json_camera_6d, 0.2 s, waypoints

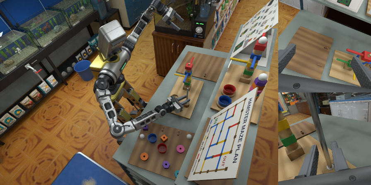R 315 41 1115, 87 -37 31, 48 62 -62, 26. L 277 -464 1140, 81 54 22, -34 75 -57, 110. Base. Camera 1010, -16 -64 -75
{"right": {"position": [0.315, 0.041, 1.115], "rotation": [-0.036, -0.697, -0.716, 0.483, 0.615, -0.623], "gripper": 0.026}, "left": {"position": [0.277, -0.464, 1.140], "rotation": [0.475, -0.386, -0.790, -0.342, 0.747, -0.571], "gripper": 0.110}, "base": [0.000, 0.000, 0.000]}

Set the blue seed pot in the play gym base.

{"right": {"position": [0.287, 0.055, 1.105], "rotation": [-0.027, -0.698, -0.716, 0.475, 0.621, -0.624], "gripper": 0.026}, "left": {"position": [0.276, -0.464, 1.140], "rotation": [0.475, -0.386, -0.791, -0.342, 0.747, -0.570], "gripper": 0.110}, "base": [0.000, 0.000, 0.000]}
